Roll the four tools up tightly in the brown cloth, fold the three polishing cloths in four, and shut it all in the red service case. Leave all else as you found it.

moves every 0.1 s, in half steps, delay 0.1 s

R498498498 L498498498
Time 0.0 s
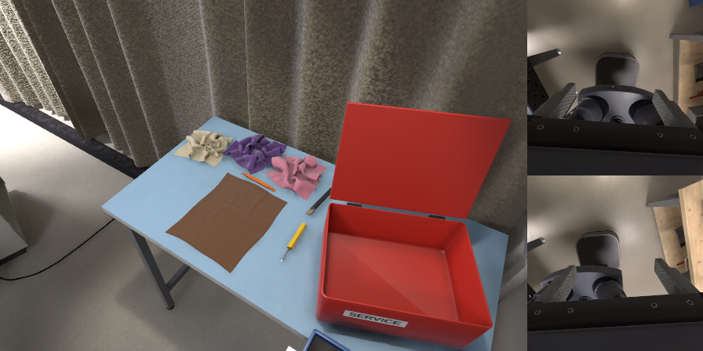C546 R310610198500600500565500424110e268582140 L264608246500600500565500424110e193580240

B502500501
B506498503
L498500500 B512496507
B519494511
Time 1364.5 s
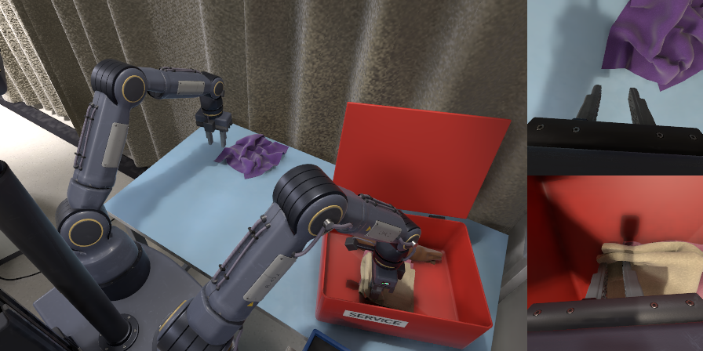C546 R574709349497599486523514596020e520600334 L461693475501600500595499469038e422598417

hold
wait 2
L502500500
hold
L502500498
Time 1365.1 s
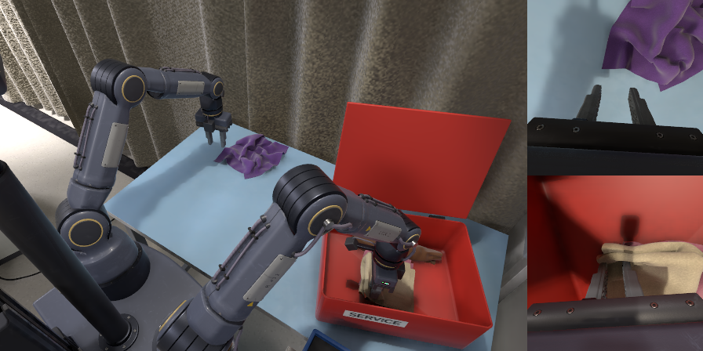C546 R574709349497599486523514596020e520600334 L462693475501600500595499469038e422598417

hold
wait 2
R498498498
R496498499
R494498499
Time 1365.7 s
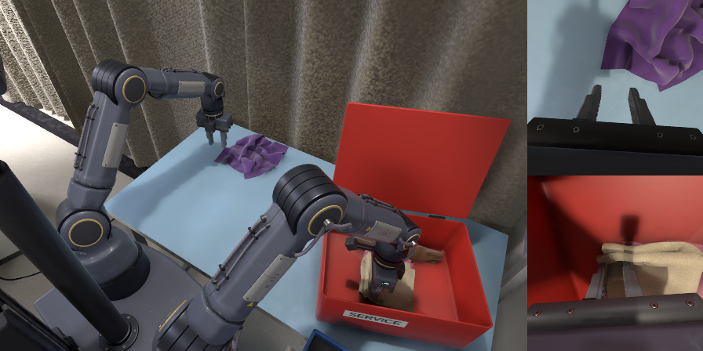C546 R574709349497599486523514596020e520600334 L462693475501600500595499469038e422599417

R492496501
R490494502
R488490502
R490482502
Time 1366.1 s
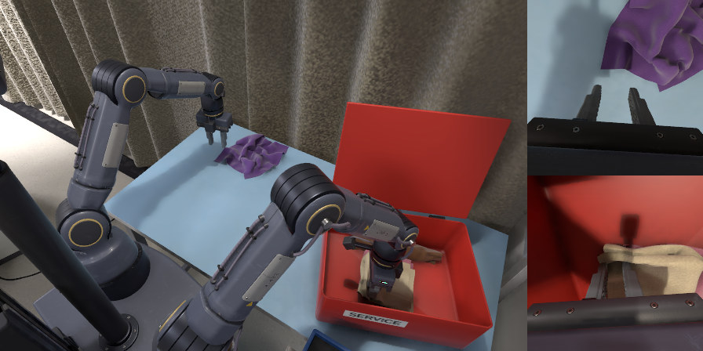C546 R572709349497599487523514596020e518599334 L462693475501600500595499469038e422599417

R492472503502502500500
R494460503
R497452505502502500500
R499448504504504499500
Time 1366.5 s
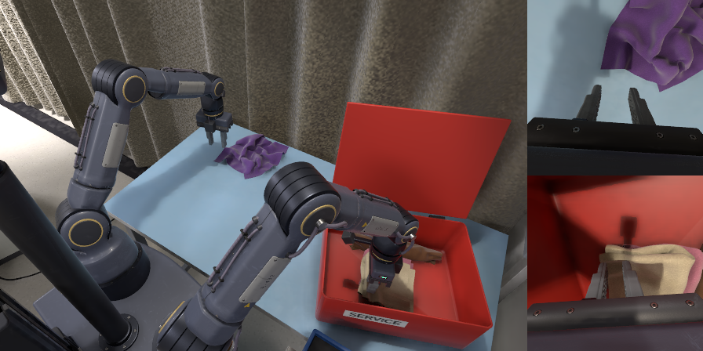C546 R571701350497599488524513596020e516596331 L462693475501600500595499469038e422599417

R497444505504504499504
R493442505504506499500e477482484 L498500500
R491436508504508497507e473480484 L498502502500502502500
R487430508506512497500e471478475 L499506504
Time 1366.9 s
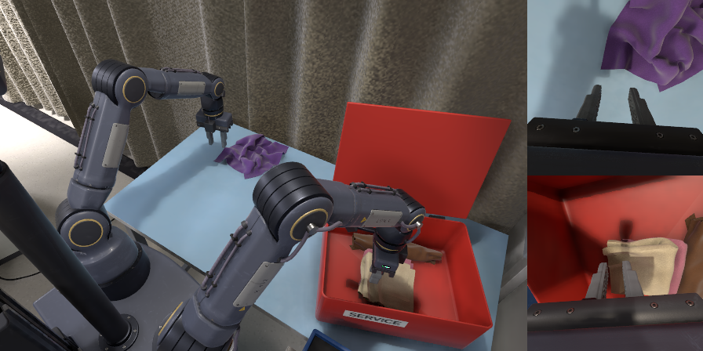C546 R570689351498600491529509595028e511592326 L462693476500600500595500469038e422599417

R485428507508514497503e472476468 L499506504
R483424505508518499500e470478467 L499506504
R481424507508518499500 L499506504500502500500
R476430512508518499500 L499510504
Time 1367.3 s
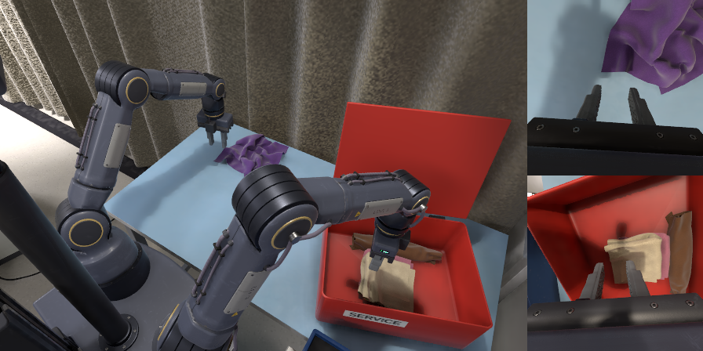C546 R567674353499600497539504592031e504587319 L462695477500600500595500468038e423600418

R469438518506522497504 L499512504500502500500
R458454526504526497500 L499512504
R449466533502530500503 L499514504500502500500
R440476541500534500500 L499516506
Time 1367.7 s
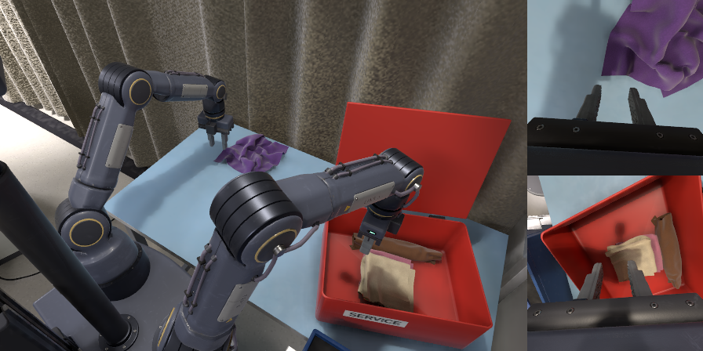C546 R559664358500600500556500583038e499584313 L462698478500600500594500467038e424602420

R438486541500534500500 L499518504
R456492528500522500500 L498512502
R481496509
hold
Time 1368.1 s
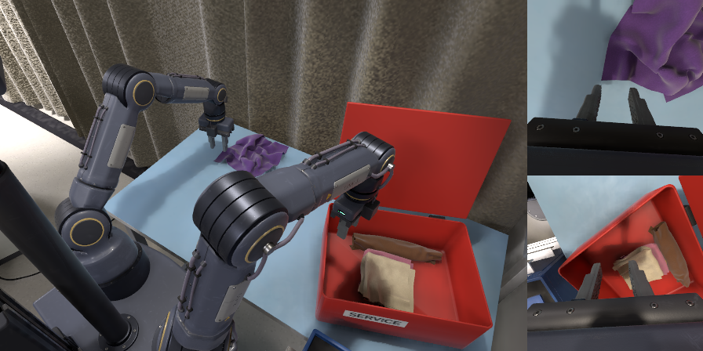C546 R551662364500600500568500573038e495583312 L462700479500600500594500466038e425603421

hold
hold
hold
R473496517500516500503 L498506502
R445492536500532500500e477494510 L499514504500502498500
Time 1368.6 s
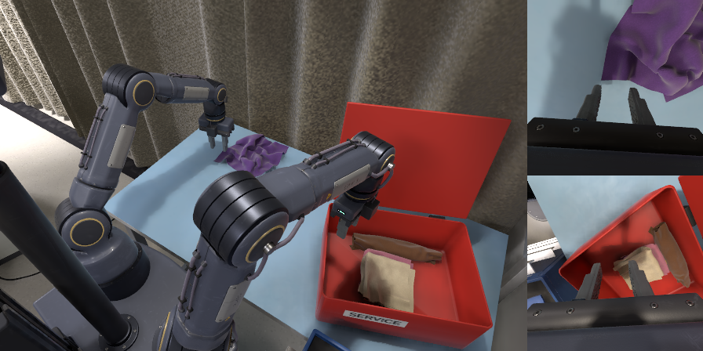C546 R549662366500600500571500571038e495582313 L462701479500600500594500466038e425604421

R431490549500538500500e472494515 L499518504
R432492551500538500500e473496521 L499518504
R440500549500538502500e476498526 L500516502
R446508550500538502500 L500514502
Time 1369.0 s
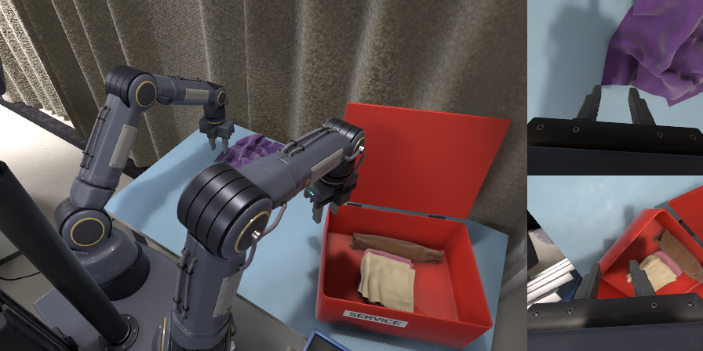C546 R536661376500600500587500549041e489581316 L462705480500600500594500465038e426606423

R450516553500538500500 L500510502
R453520555502538500500 L500510502
R457522554502538500500 L500510500
R457522554500536500500 L500510498
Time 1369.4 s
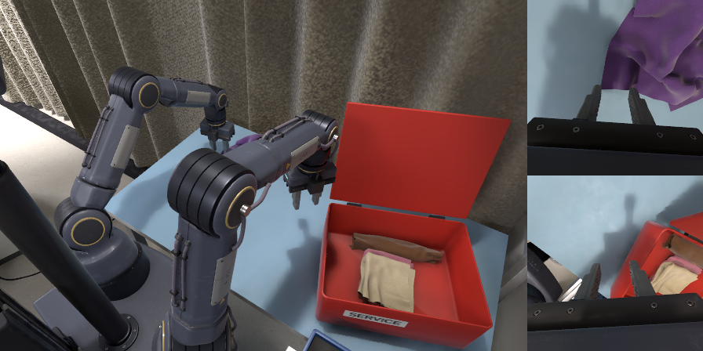C546 R527665387500600500597500523041e485582325 L462707480500600500594499466038e427607424

R459524554500536500500 L500510500
R457524554500536500500e469514556 L500510500
R459524554502536500500e469516556 L500510500
R460522552502534500500e470518552 L500510498
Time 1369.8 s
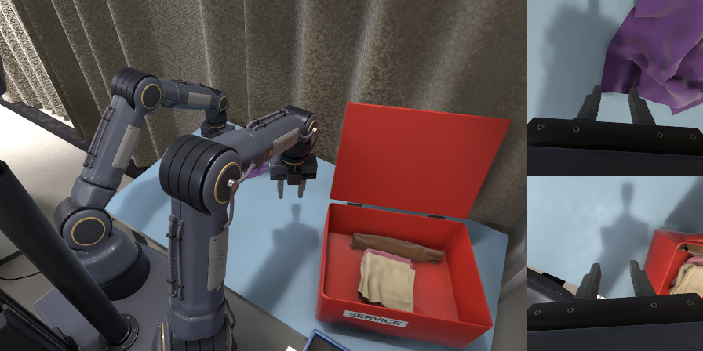C546 R518670399500600500600500498041e479585336 L463709481500600500594499465038e427608425

R463522545500530502500e475520545 L500510498
R464522541500526502500 L500510498
R468522536500522500500 L498508498
R471520533502520500500 L500508498
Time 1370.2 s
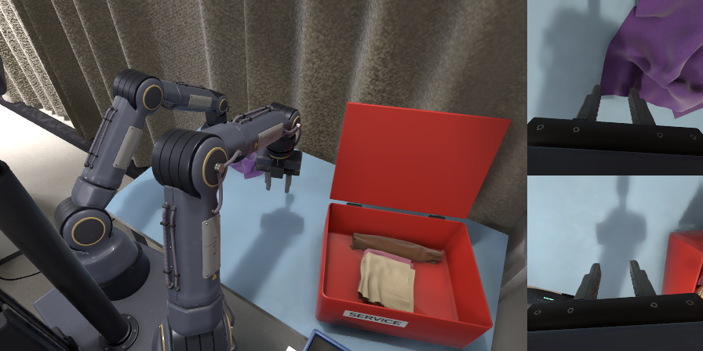C546 R512674407500600500598500480041e475588343 L463712481500600500594499465038e428609425

R471520533502520500500 L500510498
R471520533500520500500 L500510498
R470520536500520500500 L500510498
R469520534500518500500 L500508498
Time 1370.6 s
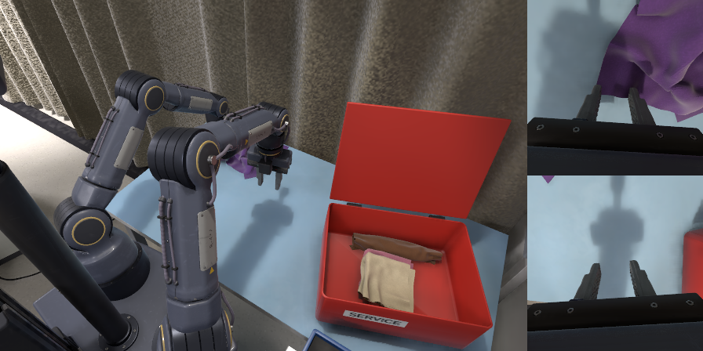C546 R505679416500600500593500464041e470593351 L463714481500600500594499465038e428610426

R475518529502516500500 L500508498
R478516524502514500500 L500506498
R485510517502510500500 L500504498
R490506510500506502500 L500502498
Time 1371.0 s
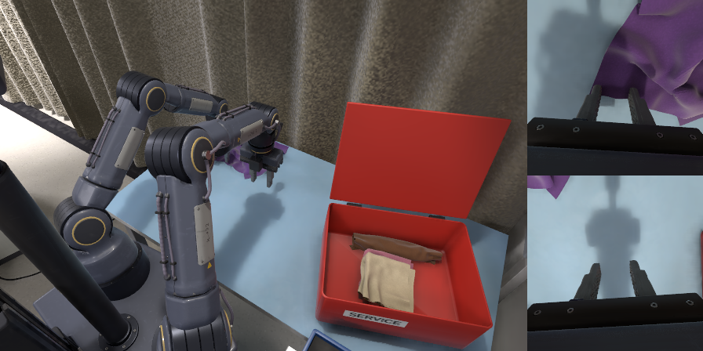C546 R500683421500600500589500455041e467596355 L463716481500600500594499465038e429611427

R496502503
R500500498500502500500
hold
hold
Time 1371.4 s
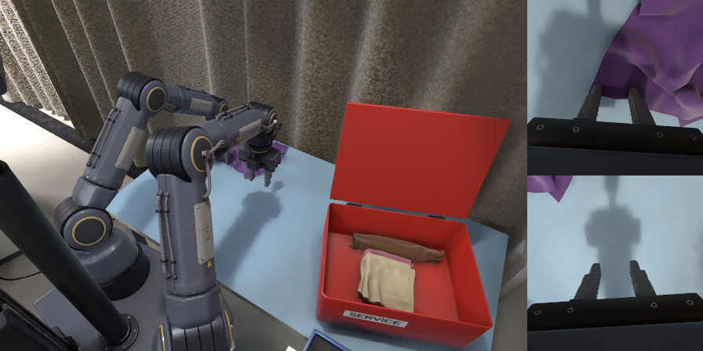C546 R500683422500600500589500454041e467596356 L463716481500600500594499465038e429611427

hold
hold
L501498496
R503498495
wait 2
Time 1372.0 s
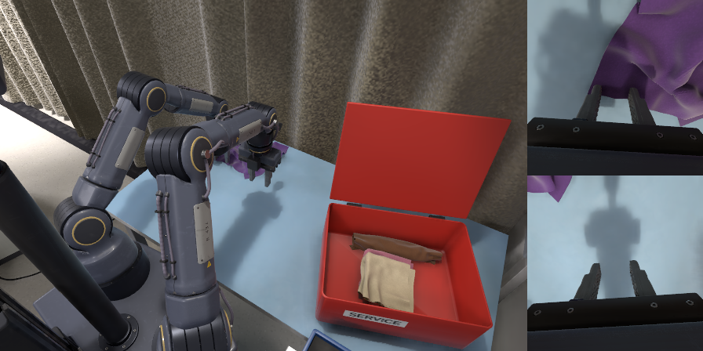C546 R500683422500600500589500454041e467596356 L463716481500600500594499465038e429611427

R500500498
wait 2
R500498498 L500502498
L500504498
L500506498
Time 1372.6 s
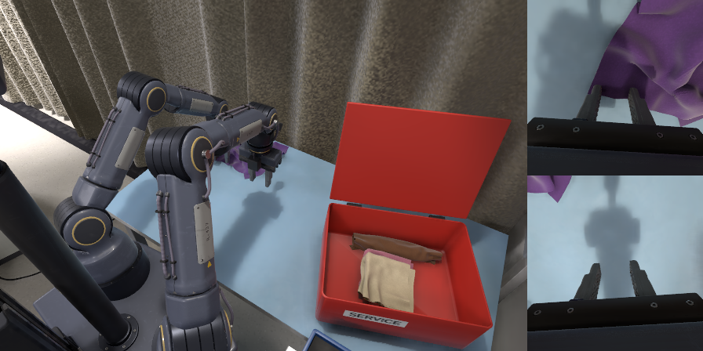C546 R500683422500600500589500454041e467596356 L463717481500600500594499465038e429611427

L500504498500500500503
L500506498500500500503
L500506498500500500503
L500504498500500500503
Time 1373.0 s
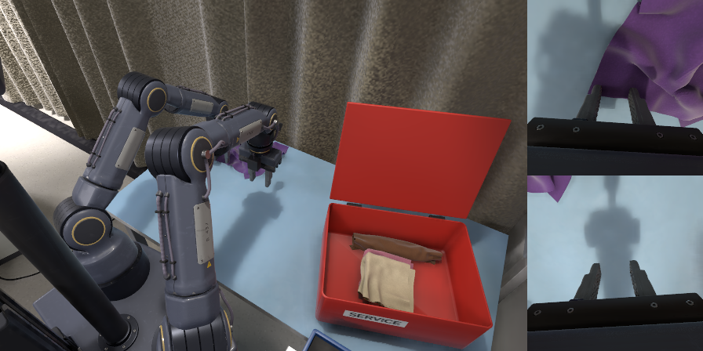C546 R500683422500600500589500454041e467596356 L463717481500600500594500466041e429612427

L499504496500500500497
hold
L499504496500500500496
hold
hold
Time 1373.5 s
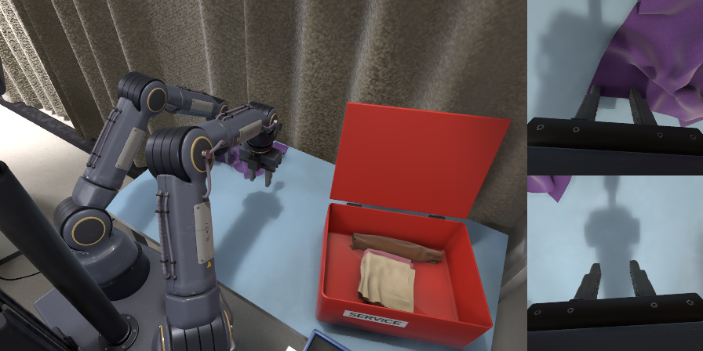C546 R500683422500600500589500454041e467596356 L463717481500600500594500466037e429612427

hold
hold
hold
hold
hold
hold
hold
hold
L500506498
hold
L499504496
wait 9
L499506496
hold
L499504496
hold
hold
hold
hold
L500506498
hold
L499504496
hold
hold
hold
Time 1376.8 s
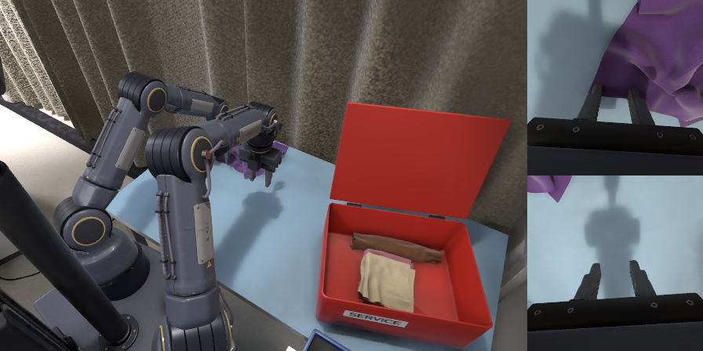C546 R500683422500600500589500454041e467596356 L463717481500600500594500466037e429612427

hold
hold
hold
hold
hold
L499506496
hold
L499504496
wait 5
L499506496
L499506496500500500496
L499504496
hold
hold
L500506498500500500497
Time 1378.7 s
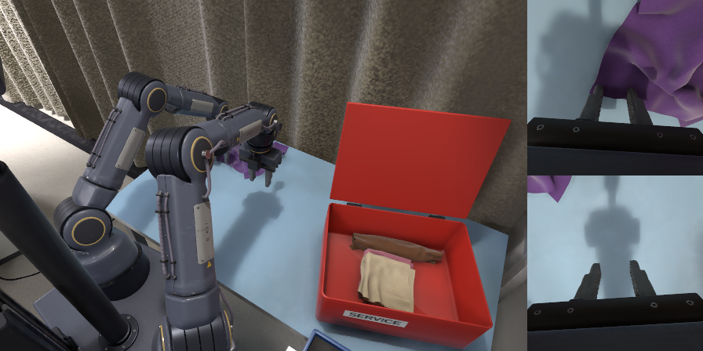C546 R500683422500600500589500454041e467596356 L463717481500600500594500466033e429612427

hold
L499504496
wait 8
L500506498
hold
hold
L499504496
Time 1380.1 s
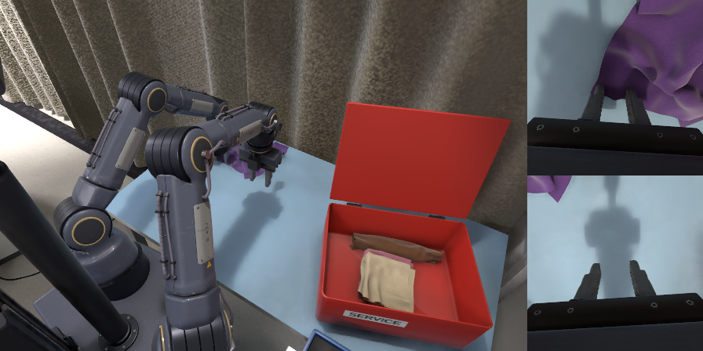C546 R500683422500600500589500454041e467596356 L463717481500600500594500466030e429612427

hold
hold
hold
hold
hold
hold
hold
L500506498
hold
hold
L498504498
hold
hold
hold
hold
hold
hold
hold
L499506496
hold
L500504498
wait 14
L499506496500500500496
hold
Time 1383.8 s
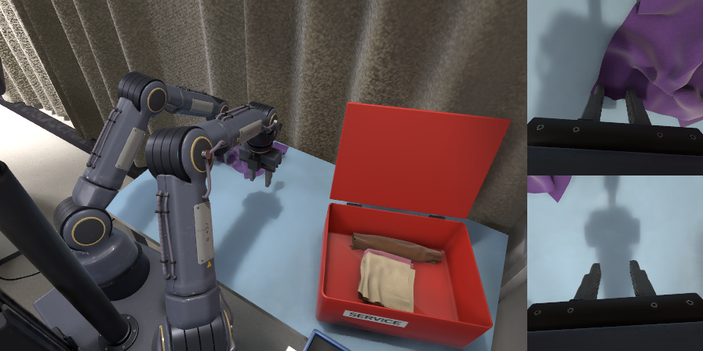C546 R500683422500600500589500454041e467596356 L463717481500600500594500466030e429612427

L499504496
hold
L498504498500500500497
hold
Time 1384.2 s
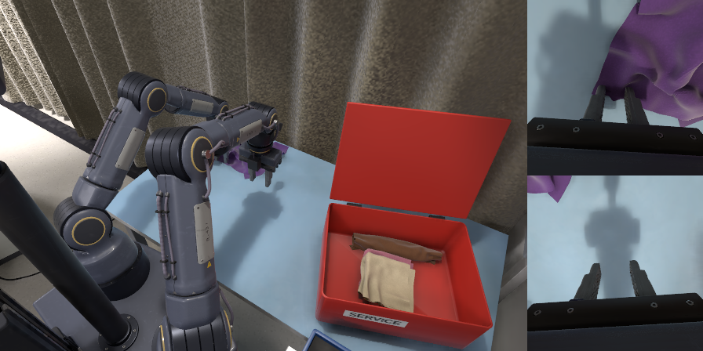C546 R500683422500600500589500454041e467596356 L463717481500600500594500465024e429612427

L498504498500500500497
hold
L499506496500500500497
hold
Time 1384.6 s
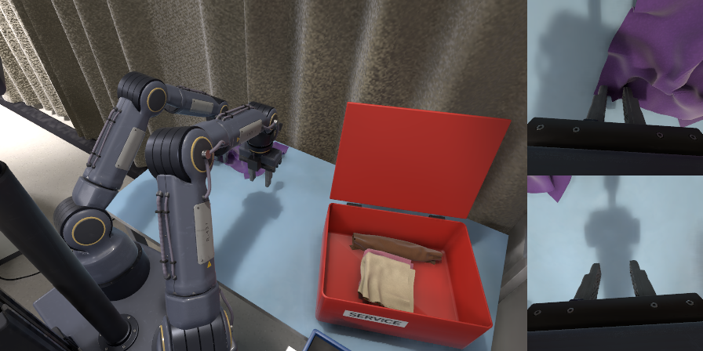C546 R500683422500600500589500454041e467596356 L463717481501600500594500465018e429612427

L499504496500500500497
hold
hold
hold
L497506496500500502497
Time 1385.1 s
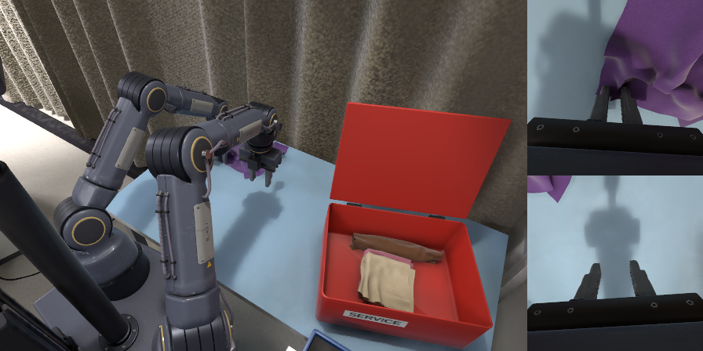C546 R500683422500600500589500454041e467596356 L463717481501600500594500465016e429611427

hold
hold
L497504496498500500500
L497504496498500500497
